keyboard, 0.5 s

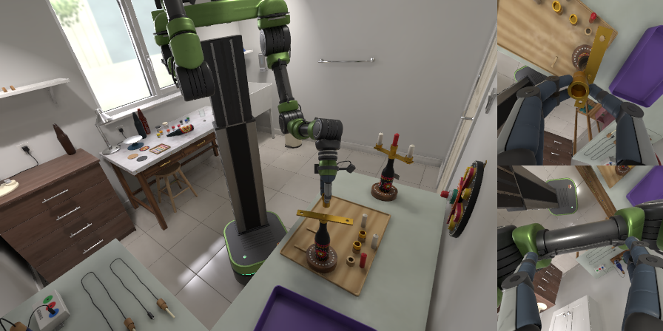R -241 34 902, 0 100 0, 28 0 -96, 126, tips 0 -75 146, 12 74 147, -12 74 147. L 204 562 638, 1 100 0, -22 0 -98, 20, tips 0 19 144, 12 -19 146, -12 -19 146. Base. Camera 1662, -7 53 85, 99 13 0

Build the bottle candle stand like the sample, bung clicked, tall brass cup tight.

L> a15 f8 s12 q1 x14
